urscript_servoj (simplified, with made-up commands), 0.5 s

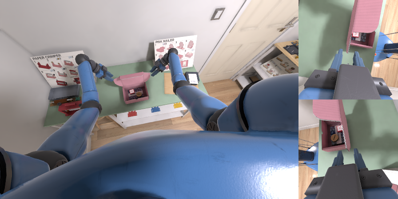R joints 10 41 50 41 -99 -96, 651 -169 982, -2 67 -75, 100 1 -2, 34. L joints 6 39 67 29 -106 -87, 647 168 1017, -1 -47 -88, -100 -1 1, 34. Torso joints 764. Base. Camera 90 -14 1668, 42 -10 -90, -22 -97 0
right: servoj([0.1764, 0.7181, 0.8718, 0.7210, -1.7250, -1.6816])
right: rq_move(163)
left: servoj([0.0996, 0.6738, 1.1611, 0.5085, -1.8565, -1.5133])
left: rq_move(163)
set_torso([0.764])
set_base([0.000, 0.000, 0.0000])

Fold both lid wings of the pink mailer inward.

right: servoj([0.1294, 0.7098, 0.7901, 0.7245, -1.6197, -1.7318])
left: servoj([0.0706, 0.6467, 1.0962, 0.5012, -1.7526, -1.5482])
